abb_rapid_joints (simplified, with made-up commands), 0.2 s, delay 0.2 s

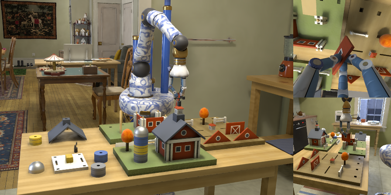R joints -16 21 14 99 -5 61 -60, 462 208 175, 0 1 -100, -1 100 1, 4, tips 0 -9 147, 7 7 149, -7 7 149. Torso joints 512. Base. Camera 2021 96 488, -98 -3 -21, -3 100 2
MoveAbsJ [-16.1,20.9,13.6,98.9,-4.8,60.5,-59.6], v10, fine, tool0;
g_MoveTo 3.8;
Set_thumb [0.0,-9.4,147.1];
Set_index [7.2,7.2,148.7];
Set_middle [-7.0,7.3,148.6];
Set_torso [511.8];
Set_base [0.0,0.0,0.0];

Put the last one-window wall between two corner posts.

MoveAbsJ [-6.5,18.8,15.1,102.7,-5.1,59.2,-85.1], v200, fine, tool0;
g_MoveTo 0.0;
Set_thumb [0.0,9.1,136.1];
Set_index [3.9,-2.8,145.2];
Set_middle [-3.6,-2.9,144.8];
